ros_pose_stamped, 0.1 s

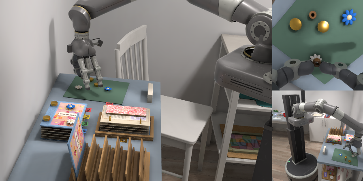R 742 189 58, -6 2 -100, -95 31 6, 9, tips 0 -19 157, 30 102 173, 0 13 160, -30 102 173. Base. Camera -428 1441 866, 51 -73 -45, -79 -60 7
pose: {position: {x: 0.7420, y: 0.1888, z: 0.0581}, orientation: {x: 0.588, y: -0.808, z: -0.027, w: 0.018}}
gripper: {position: 0.0086}
thumb: {thumb_x: 0.0000, thumb_y: -0.0186, thumb_z: 0.1572}
index: {index_x: 0.0303, index_y: 0.1015, index_z: 0.1731}
middle: {middle_x: 0.0000, middle_y: 0.0134, middle_z: 0.1597}
ring: {ring_x: -0.0303, ring_y: 0.1015, ring_z: 0.1731}
base: {forward: 0.0000, left: 0.0000, turn_left: 0.000}

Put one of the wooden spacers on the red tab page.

pose: {position: {x: 0.6956, y: 0.2166, z: 0.0650}, orientation: {x: 0.605, y: -0.796, z: -0.029, w: 0.022}}
gripper: {position: 0.0000}
thumb: {thumb_x: 0.0000, thumb_y: -0.0164, thumb_z: 0.1561}
index: {index_x: 0.0303, index_y: 0.1006, index_z: 0.1736}
middle: {middle_x: 0.0000, middle_y: 0.0093, middle_z: 0.1576}
ring: {ring_x: -0.0303, ring_y: 0.0997, ring_z: 0.1735}
base: {forward: 0.0002, left: 0.0000, turn_left: 0.000}
